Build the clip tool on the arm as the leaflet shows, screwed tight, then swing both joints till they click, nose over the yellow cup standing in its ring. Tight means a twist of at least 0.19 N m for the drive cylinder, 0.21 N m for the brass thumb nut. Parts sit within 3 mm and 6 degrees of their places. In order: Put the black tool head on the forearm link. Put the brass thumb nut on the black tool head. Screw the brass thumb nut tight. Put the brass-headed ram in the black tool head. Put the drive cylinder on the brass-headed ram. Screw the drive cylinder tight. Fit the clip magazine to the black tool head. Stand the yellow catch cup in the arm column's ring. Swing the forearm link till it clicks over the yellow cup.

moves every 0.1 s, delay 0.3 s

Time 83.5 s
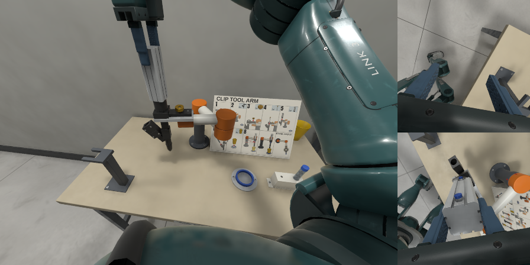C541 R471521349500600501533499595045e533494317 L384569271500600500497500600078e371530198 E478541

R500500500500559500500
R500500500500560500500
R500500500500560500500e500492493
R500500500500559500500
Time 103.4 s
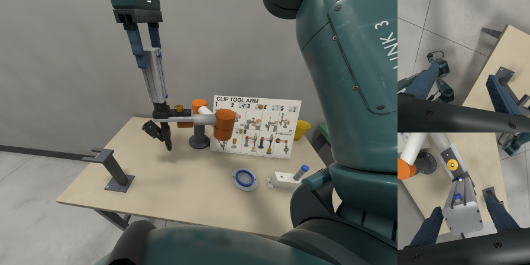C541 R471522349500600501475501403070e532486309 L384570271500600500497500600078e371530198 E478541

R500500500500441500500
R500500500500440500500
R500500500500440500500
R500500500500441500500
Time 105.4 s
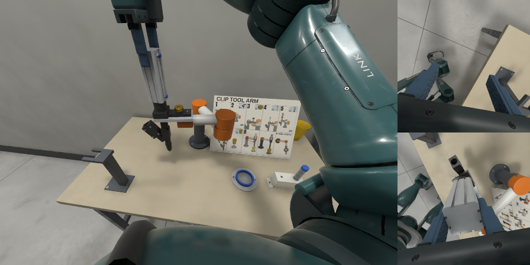C541 R471522349500600501525499597045e533496318 L384570271500600500497500600078e371530198 E478541

R500500500500559500500
R500500500500560500500
R500500500500560500500
R500500500500560500500
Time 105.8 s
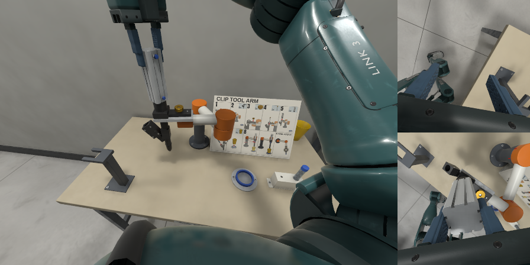C541 R471522349500600501581499558045e533494316 L384570271500600500497500600078e371530198 E478541

R500500500500559500500
R500500500500559500500e499492493
R501500500500560500500
R501500500500560500500
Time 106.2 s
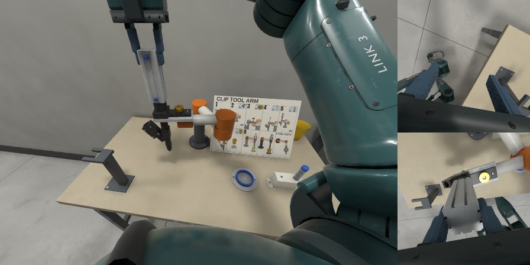C541 R471522349500600501593500463045e533492315 L384570271500600500497500600078e371530198 E478541

R500500500500559500500
R500500501500553500500
R500500500500541500500
R501500500500526500500
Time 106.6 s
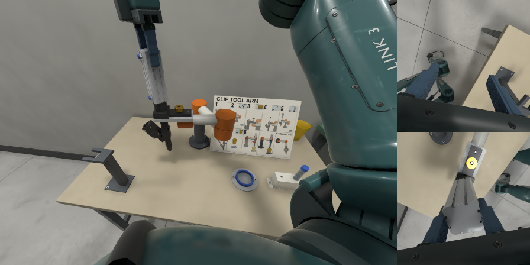C541 R471522349500600501539501408045e533488312 L384570271500600500497500600078e371530198 E478541

R501500500500512500500
hold
hold
hold
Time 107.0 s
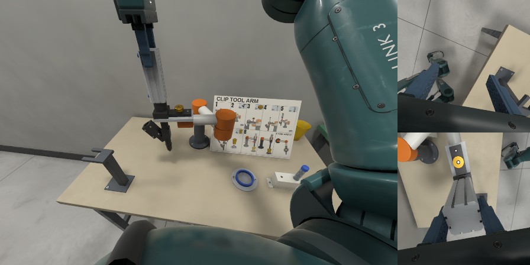C541 R471522349500600501502501400045e533487311 L384570270500600500497500600078e371530198 E478541

R501500499500504500525
hold
hold
hold
hold
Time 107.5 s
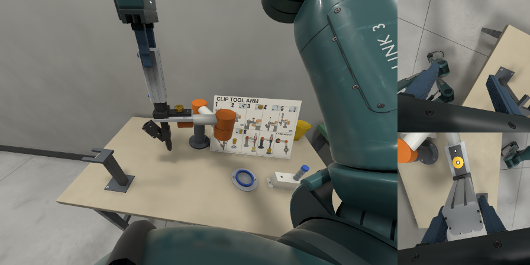C541 R471522349500600501500501400057e533487311 L384570271500600500497500600078e371530198 E478541

hold
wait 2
R499490500
R499480500
R499472499
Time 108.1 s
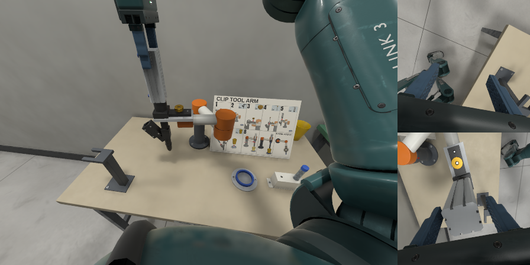C541 R471522349500600501498501400070e533487311 L384570271500600500497500600078e371530198 E478541

R501470498
R506475486
R511484473
R515494464e537477488
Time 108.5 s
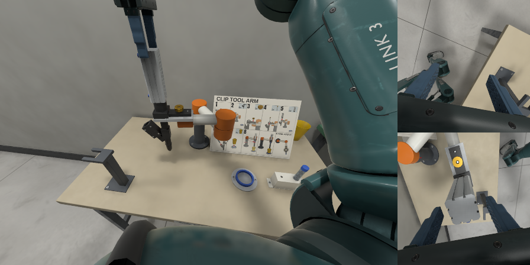C541 R471513349500600501498501400070e526487308 L384570271500600500497500600078e371530198 E478541

R517502459e541478487
R515506462
R512506469499500500500
R507504482
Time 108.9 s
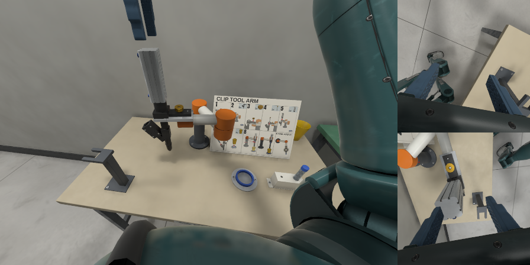C541 R476507337500600501498501400070e540478303 L384570271500600500497500600078e371530198 E478541

hold
hold
hold
hold
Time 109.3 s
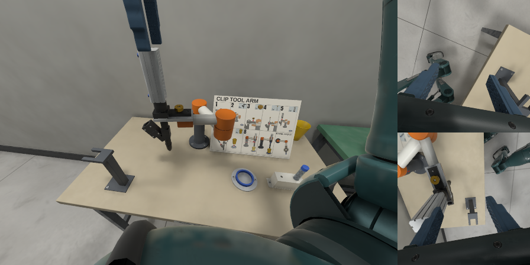C541 R480509326500600501498501400070e548476300 L384570271500600500497500600078e371530198 E478541

B501503500
B504508500
B508515500
B512521500
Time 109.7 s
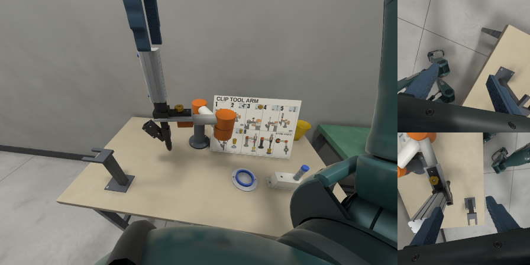C541 R480509326500600501498501400070e547476301 L384569271500600500497500600078e370530198 E478541

B515526500
B517529500
B518532499
B519534499
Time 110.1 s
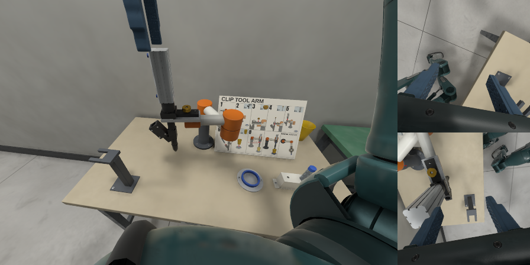C541 R480509326500600501498501400070e549476300 L384569271500600500497500600078e372530198 E478541

B520535500
B520535500
B519534500
B518531500
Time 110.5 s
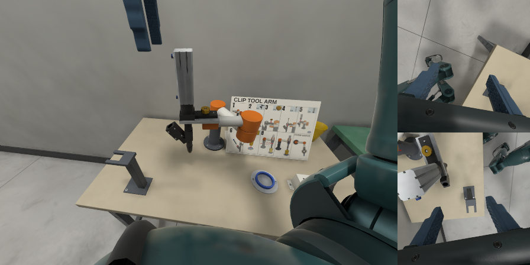C541 R480509326500600501498501400070e550476300 L384570271500600500497500600078e373530198 E478541

B516528500
R501500500 B513523500
B510518500
B507513500
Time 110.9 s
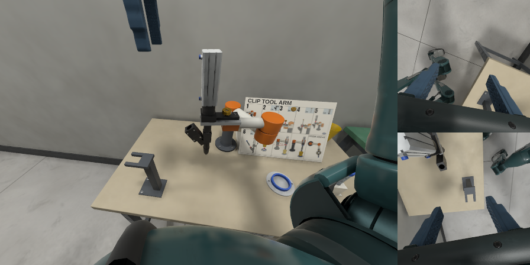C541 R480509326500600501498501400070e548476301 L384570271500600500497500600078e371530198 E478541

B504507500
hold
hold
hold
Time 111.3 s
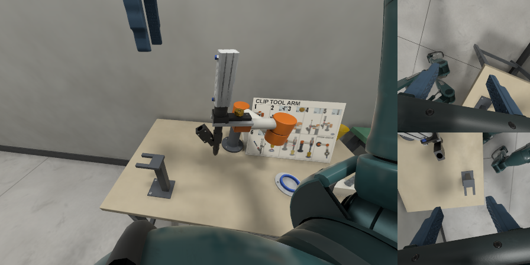C541 R480509326500600501498501400070e548476300 L384570271500600500497500600078e371530198 E478541

hold
hold
E492500
E474500
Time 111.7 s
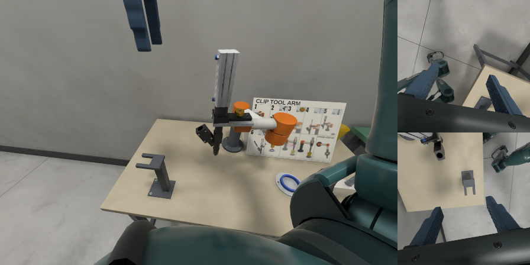C541 R480509326500600501498501400070e548476301 L384570271500600500497500600078e371530198 E478541

E455500
E451500
E465500
hold
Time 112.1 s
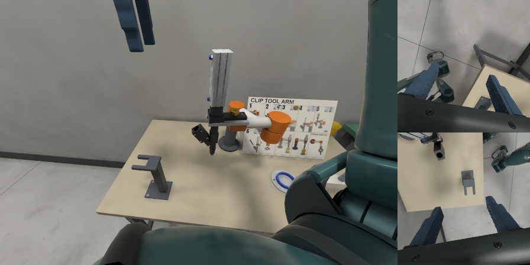C541 R472509323500600501507501400070e541476304 L381570260500600500488500599078e374530187 E473541

hold
hold
hold
hold
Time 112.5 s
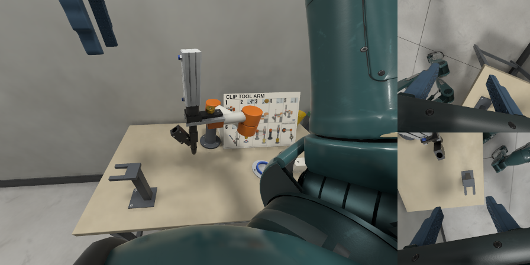C541 R461509319500600501519501402070e532476309 L378570245500600500476500597078e380530172 E466541

hold
R513507497500499502500
R527515495500498503500
R539521495499498503500
R544527497499498502500
R548532499499498502500
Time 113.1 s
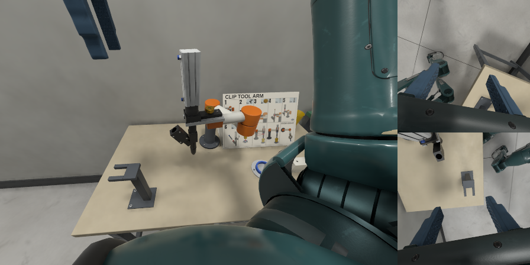C541 R468514318497600501521501402070e540475310 L378570245500600500476500597078e380530172 E466541

R550534501
R551535504500499501500
R550535506500499500472
R549536507e549541512
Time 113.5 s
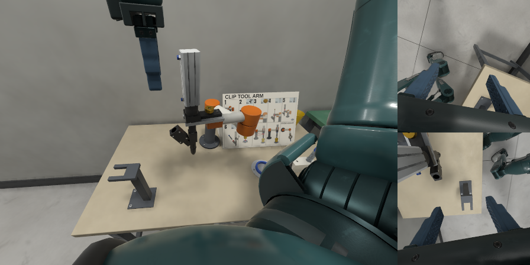C541 R487526318494600500523501403070e564482315 L378570245500600500476500597078e380530172 E466541

R549537509499499500500e546552514
R549537511499500500500e546558508
R549536512500502500500e543562501
R549535513500503500500e538566494
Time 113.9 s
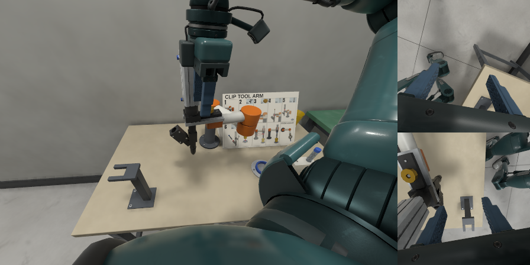C541 R508542321493600499524501403049e587500320 L378570245500600500476500597078e380530172 E466541

R549535514500504499500
R550534515500505499500
R550533516500505499500
R551533517499506499500e521552464
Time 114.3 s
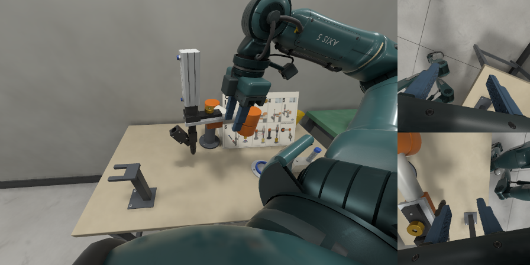C541 R530558326492600499520501402042e604528317 L378570245500600500476500597078e380530172 E466541

R551531518499507499500e521537457
R553529517500507498500e519522454
R554528517500508498500e518508453
R555526518500509499500e516495455
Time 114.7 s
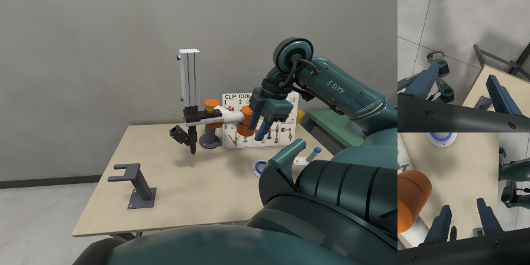C541 R551572333491600499511500401042e615552301 L378570245500600500476500597078e380530172 E466541

R557524518500509499500e512486462
R558521517500509498500e510476468
R559518517500510498500e506479478
R560515516500511498500e503491485
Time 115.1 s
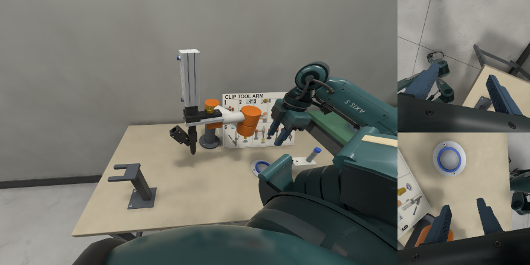C541 R575584340492600499498499400042e621552282 L378570245500600500476500597078e380530172 E466541

R561512514500512498500e501499491
R562509511500512498500e501499493
R561506509500512498500e500500498
R555504506500513497500
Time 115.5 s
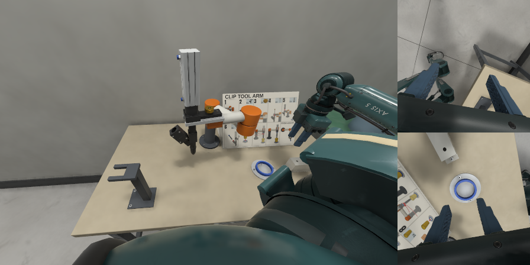C541 R601591345494600499482498402042e623547274 L378569245500600500476500597078e380530172 E466541

R548503504501512497500
R538507501501511497500
R526509500500510497500
R513507500500507497500
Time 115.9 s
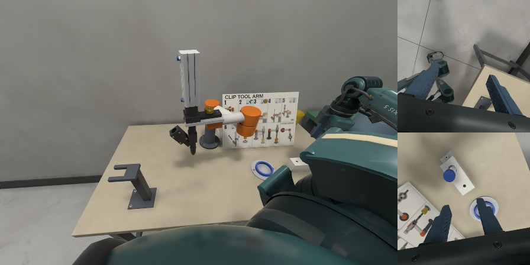C541 R625594347497600500465499406042e623547273 L378570245500600500476500597078e380531172 E466541

hold
R501500500
hold
R500502501
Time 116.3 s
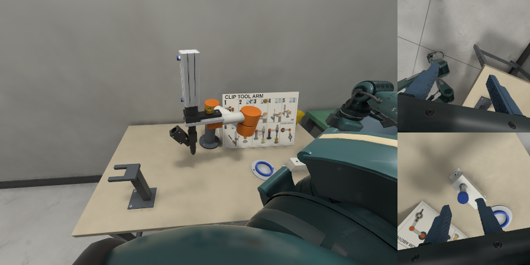C541 R632596347500600500455500411042e623546272 L378570245500600500476500597078e380531172 E466541

R498512503e499506502
R496523504
R497528503
R499527501
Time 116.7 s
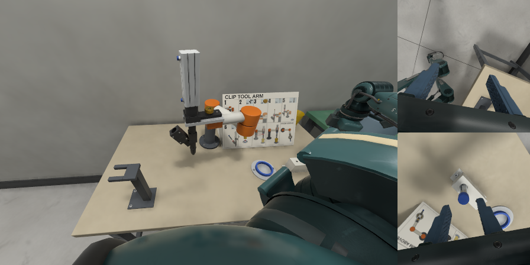C541 R632599347500600500455500411042e623547273 L378570245500600500476500597078e380531172 E466541

R499522500500500501500
R499517500
R500509500
hold
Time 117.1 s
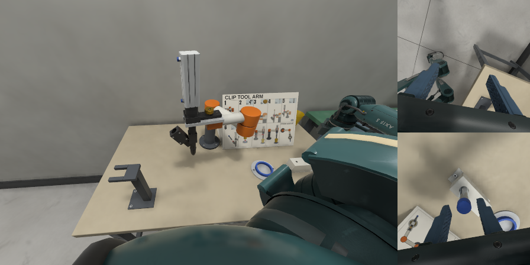C541 R631610348500600500455500411042e623549274 L378571245500600500476500597078e380531172 E466541

R500500500
R500500500500500500460
R500500500500500500460
R500500500500500500462
hold
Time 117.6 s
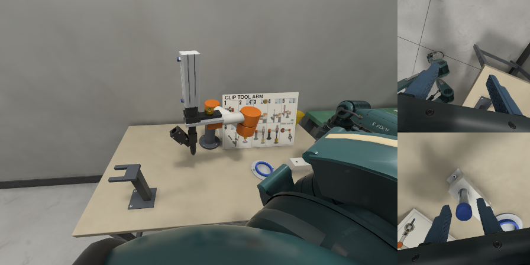C541 R631613348499600500455500411038e623549274 L378571245500600500476500597078e380531172 E466541

hold
hold
R500498500
R500492500e500503498
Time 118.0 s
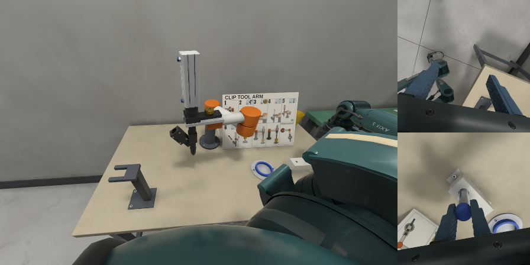C541 R631613348499600500455500411021e623549274 L378571245500600500476500597078e380531172 E466541

R500484500
R500475500
R500470500
R500467500
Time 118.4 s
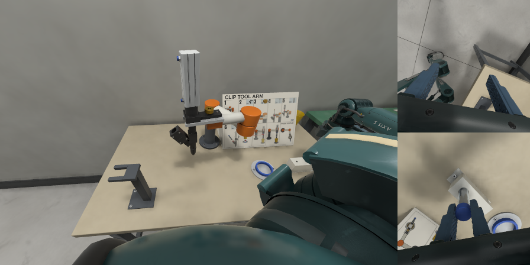C541 R631608348499600500455500411021e623549273 L378570245500600500476500597078e380530172 E466541

R500468501e500497501
R500481501
R500494500
hold
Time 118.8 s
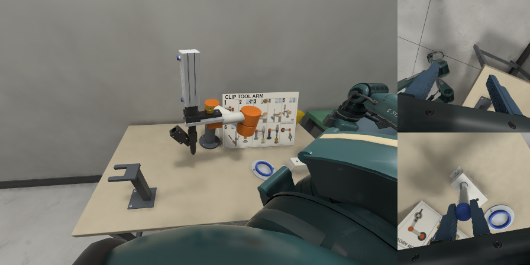C541 R631595348499600500455500411021e623546274 L378570245500600500476500597078e380530172 E466541

hold
R490490507504498499500
R480480515508496498500
R470475521508496497500
R462474525506496497500e498497518
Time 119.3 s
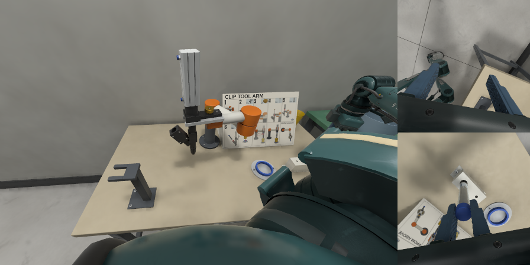C541 R630593348500600500455500410021e623546274 L378570245500600500476500597078e380530172 E466541

R455473527505494496500e496497527
R452472527505493495500e494496531
R450473525504494495500e492493534
R449475524504494495500e489493537
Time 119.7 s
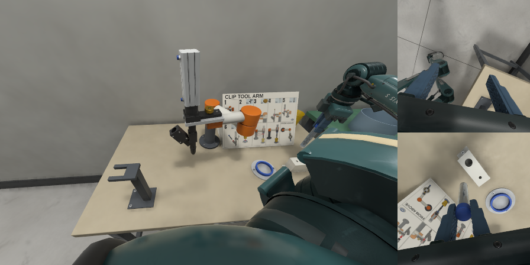C541 R616581358504599512462512408021e622544281 L378569245500600500476500597078e380530172 E466541

R448476523503494495500
R447475522503493495500
R446476520503493495500
R445477518502494494500
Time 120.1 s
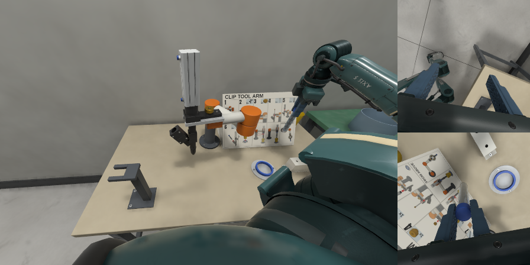C541 R594570369511598519472521406021e617541298 L378570245500600500476500597078e380530172 E466541

R445478516502494494500
R445479514502494494500
R443480511501494494500e460482537
R442481509501494494500e460474531
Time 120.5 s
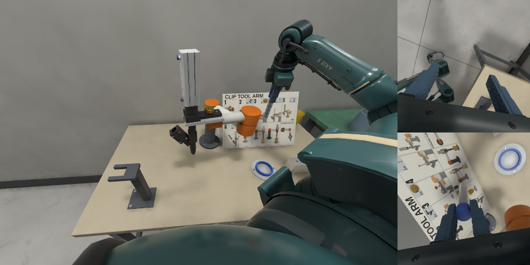C541 R570559378517596523483526405021e605537317 L378570245500600500476500597078e380530172 E466541

R442480506501493494500e459469525
R442481503500493494500e456468521
R441482500500494493500e452468517
R441484497500494493500e449469513
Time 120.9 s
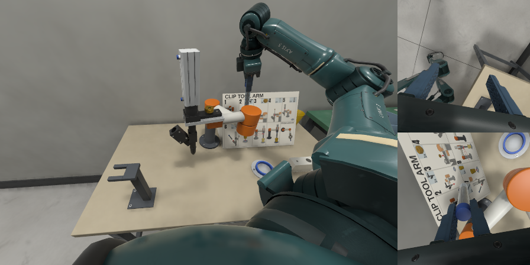C541 R545550383524593527495529404021e588527331 L378570245500600500476500597078e380530172 E466541

R441485493499493493500e447471508
R441486489498493493500e446470502
R442488483498493493500e445466494
R443490479498493493500e444464486
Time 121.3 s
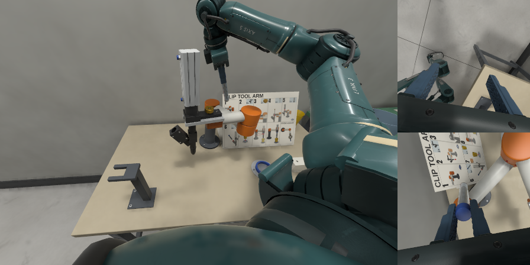C541 R517542382532590529509527404021e565513337 L378570245500600500476500597078e380530172 E466541

R445492474497493493500e443466480
R447493469496494493500e443469474
R451496464496494493500e446480475
R454498460495494493500e450490476
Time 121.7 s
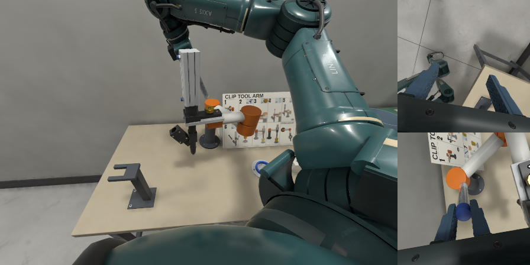C541 R495538375538588529520523405021e540498332 L378570245500600500476500597078e380530172 E466541

R459502455494494493500e455495476
R464505452493494493500e460496476
R472507454492495494500e468498478
R480509458491496495500
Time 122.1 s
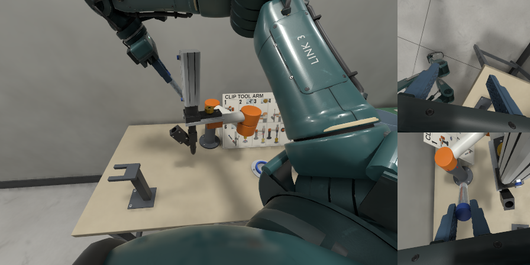C541 R473536359545585526530513406021e518492321 L378570245500600500476500597078e380530172 E466541

R490512467490497496500
R497513477490498497500
R500508488
R500502496498500499500
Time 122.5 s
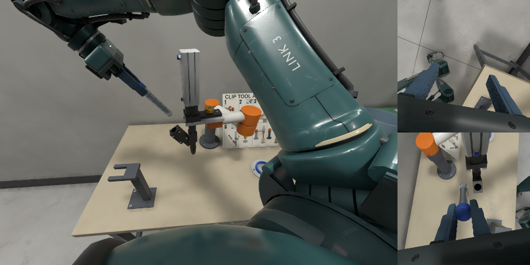C541 R462540339551584520538499407021e507493315 L378570245500600500476500597078e380530172 E466541

hold
hold
hold
hold
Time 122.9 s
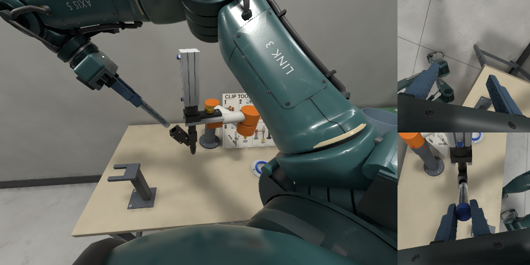C541 R462542335553584514539491408021e506494316 L378569245500600500476500597078e380530172 E466541

R503505503500500501500
R506510506499501501500
R508511506
R507510503
R505507501
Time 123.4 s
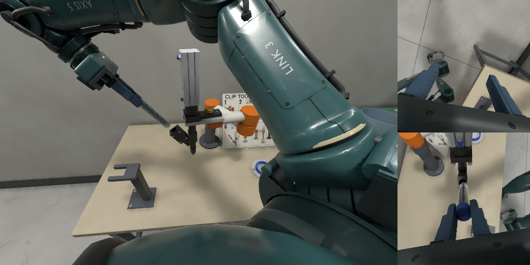C541 R462544336552584514539491408021e508494317 L378569245500600500476500597078e380530172 E466541

R502504501
R501503501
R502503500
R503503500
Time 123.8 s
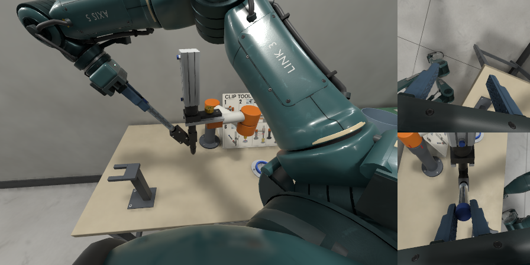C541 R465548337552584513538490408021e510494319 L378569245500600500476500597078e380530172 E466541

R503504501
hold
hold
hold
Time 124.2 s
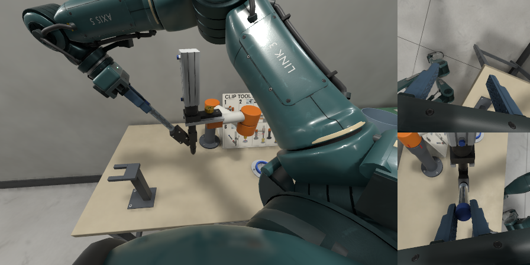C541 R466549337552584513538490408021e511495320 L378569245500600500476500597078e380530172 E466541

R504507501
R509514502
R510515502
R508512502
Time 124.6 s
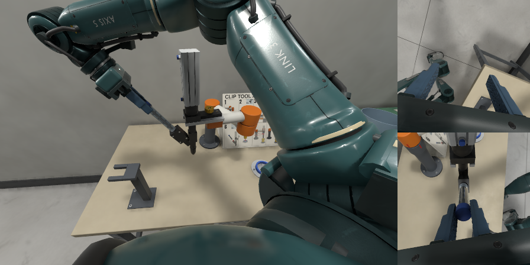C541 R466550337553584513538490408021e512495320 L378569245500600500476500597078e380530172 E466541

R504507501
hold
hold
R500501501499500501521
